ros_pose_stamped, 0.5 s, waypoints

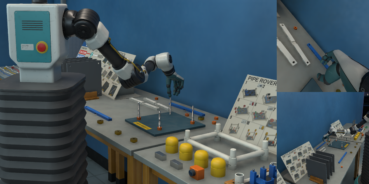R 557 -520 105, -1 0 -100, 84 -55 -1, 36, tips 14 21 124, 24 72 125, 6 72 125, -10 40 66, -21 39 59. Base. Camera -1643 -586 615, 97 11 -22, 11 -99 0
pose: {position: {x: 0.5572, y: -0.5197, z: 0.1054}, orientation: {x: -0.879, y: -0.477, z: 0.003, w: 0.002}}
gripper: {position: 0.0359}
thumb: {thumb_x: 0.0144, thumb_y: 0.0214, thumb_z: 0.1240}
index: {index_x: 0.0236, index_y: 0.0724, index_z: 0.1249}
middle: {middle_x: 0.0060, middle_y: 0.0722, middle_z: 0.1253}
ring: {ring_x: -0.0100, ring_y: 0.0399, ring_z: 0.0663}
little: {little_x: -0.0210, little_y: 0.0387, little_z: 0.0594}
base: {forward: 0.0000, left: 0.0000, turn_left: 0.000}

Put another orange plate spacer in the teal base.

pose: {position: {x: 0.4995, y: -0.6000, z: 0.0620}, orientation: {x: -0.927, y: -0.376, z: 0.000, w: -0.001}}
gripper: {position: 0.0361}
thumb: {thumb_x: 0.0146, thumb_y: 0.0212, thumb_z: 0.1240}
index: {index_x: 0.0235, index_y: 0.0725, index_z: 0.1249}
little: {little_x: -0.0208, little_y: 0.0386, little_z: 0.0593}
